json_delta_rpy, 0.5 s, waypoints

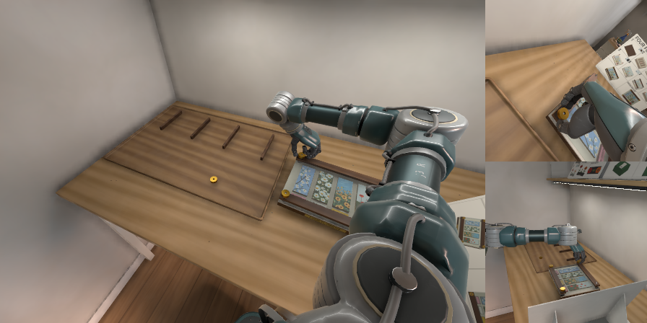R 383 -541 65, 0 0 -100, -68 -73 0, 31, tips 15 23 124, 24 69 125, 6 70 125, -10 40 65, -21 39 60. Base. Head -38 46. Camera 116 -55 557, 55 -42 -72, -61 -79 0

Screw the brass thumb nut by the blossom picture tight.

{"arm": {"position": {"x": -0.4, "y": -1.2, "z": 2.1}, "rotation": {"roll": 0.2, "pitch": -0.5, "yaw": 64.5}, "thumb": {"thumb_x": -0.4, "thumb_y": -0.5, "thumb_z": 0.0}, "index": {"index_x": 0.0, "index_y": 0.1, "index_z": 0.0}, "middle": {"middle_x": 1.0, "middle_y": 0.0, "middle_z": 0.0}, "ring": {"ring_x": 0.0, "ring_y": 0.1, "ring_z": 0.2}, "little": {"little_x": 0.3, "little_y": 0.3, "little_z": 0.1}}}
